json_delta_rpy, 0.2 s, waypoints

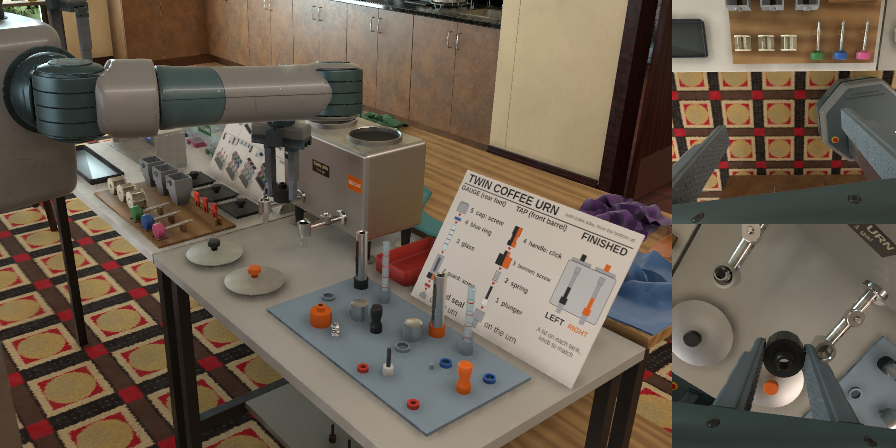R 615 -82 176, 0 0 -100, 36 -93 0, 42. L 420 473 431, 0 0 -100, 0 -100 0, 128. Base. Camera -402 -1267 790, 65 64 -41, 71 -71 1

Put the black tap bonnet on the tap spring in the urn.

{"right": {"position": {"x": 30.5, "y": 96.8, "z": 9.3}, "rotation": {"roll": 0.6, "pitch": -0.2, "yaw": 3.0}, "grip": 0.25}, "left": {"position": {"x": 0.0, "y": -0.7, "z": -0.1}, "rotation": {"roll": 0.0, "pitch": -0.1, "yaw": 0.0}}, "base": {"forward": -0.1, "left": 0.7, "turn_left": 0.0}}
